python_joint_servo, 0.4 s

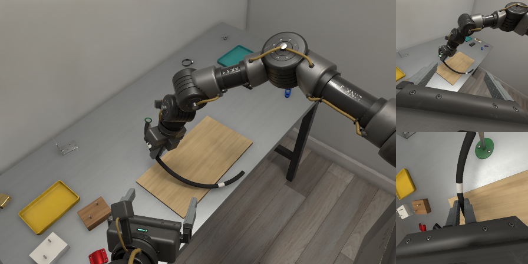R joints 95 20 -115 69 -46 6 -20, 712 -159 881, 33 25 -91, -21 -92 -33, 11. L joints 71 37 -43 135 -65 -16 -69, 476 45 1135, 40 -83 -39, -90 -43 -1, 110. Torso joints 709. Camera 220 241 1688, 41 -51 -76, -81 -59 -4
right.servo_j([1.656, 0.347, -2.006, 1.201, -0.798, 0.109, -0.356])
right.gripper.move(0.011)
left.servo_j([1.236, 0.647, -0.743, 2.363, -1.137, -0.274, -1.212])
left.gripper.move(0.110)
torso.move(0.709)

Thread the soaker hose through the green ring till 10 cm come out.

right.servo_j([1.647, 0.337, -2.006, 1.136, -0.806, 0.113, -0.337])
right.gripper.move(0.000)
